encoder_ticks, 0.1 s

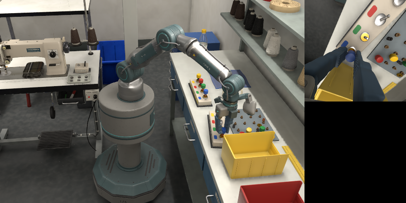R joints 36 41 73 0 67 26, 557 -389 80, -1 0 -100, 89 46 -1, 23. Torso joints 14. Camera 357 -1580 1025, -10 82 -56, 99 12 0
2462,2511,2874,2047,2811,2344,23,14

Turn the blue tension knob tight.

2465,2520,2857,2043,2815,2684,14,14
